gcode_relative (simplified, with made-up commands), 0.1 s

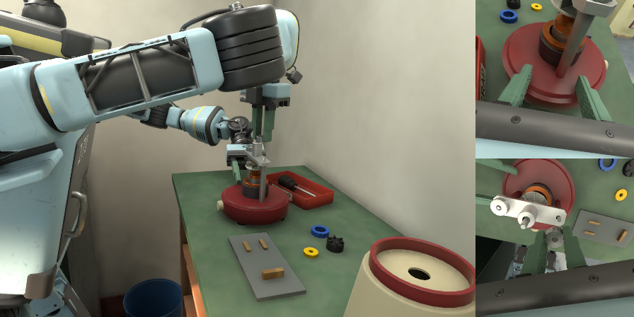R 476 -4 217, -1 0 -100, 48 -88 0, 22. L 488 105 66, -7 -89 -45, -100 8 0, 59. Base. Camera 221 -726 399, 25 92 -30, 97 -25 3

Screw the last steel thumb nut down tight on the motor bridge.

T1 G91 G1 X2.8 Y0.9 Z-6.9 A0.2 B0.0 C6.9 S0.0
